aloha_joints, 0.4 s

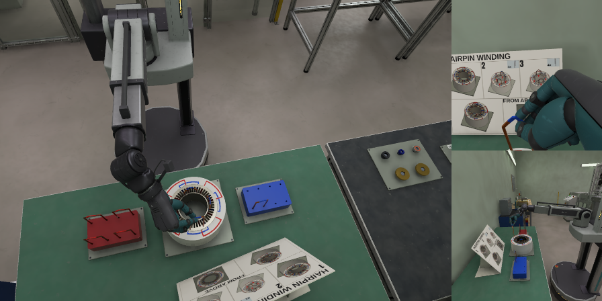R joints -3 97 129 37 -57 8, 765 175 279, 0 67 -74, 100 0 -1, 0, tips 15 40 122, 23 53 121, 5 52 123, -8 28 69, -16 30 61. Torso joints 699. Base. Camera 979 183 1081, -46 12 -88, 12 99 7
[-0.048, 1.686, 0.129, 0.648, -0.987, 0.144, 0.00, 0.015, 0.040, 0.122, 0.023, 0.053, 0.121, 0.005, 0.052, 0.123, -0.008, 0.028, 0.069, -0.016, 0.030, 0.061, 0.699, 0.000, 0.000, 0.000]

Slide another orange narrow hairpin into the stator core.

[-0.042, 1.675, 0.105, 0.664, -0.979, 0.130, 0.00, 0.017, 0.058, 0.115, 0.022, 0.045, 0.118, 0.005, 0.044, 0.119, -0.008, 0.029, 0.066, -0.015, 0.030, 0.062, 0.699, 0.000, 0.000, 0.000]
